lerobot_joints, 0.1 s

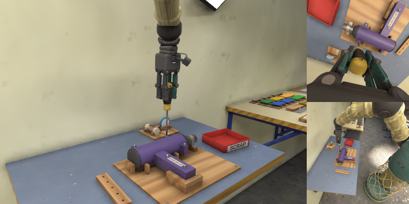R joints 126 -9 -52 109 60 -52 126, 629 -556 224, 3 -3 -100, 40 92 -2, 31. Torso joints 709. Base. Camera 344 240 411, 38 -89 -25, -92 -39 1
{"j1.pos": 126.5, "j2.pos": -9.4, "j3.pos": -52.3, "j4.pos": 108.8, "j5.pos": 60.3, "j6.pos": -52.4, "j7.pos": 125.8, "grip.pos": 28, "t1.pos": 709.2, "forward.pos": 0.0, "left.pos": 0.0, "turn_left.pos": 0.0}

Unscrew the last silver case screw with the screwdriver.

{"j1.pos": 126.5, "j2.pos": -9.0, "j3.pos": -52.1, "j4.pos": 108.8, "j5.pos": 60.5, "j6.pos": -52.5, "j7.pos": 125.6, "grip.pos": 20, "t1.pos": 709.0, "forward.pos": 0.0, "left.pos": 0.0, "turn_left.pos": 0.0}
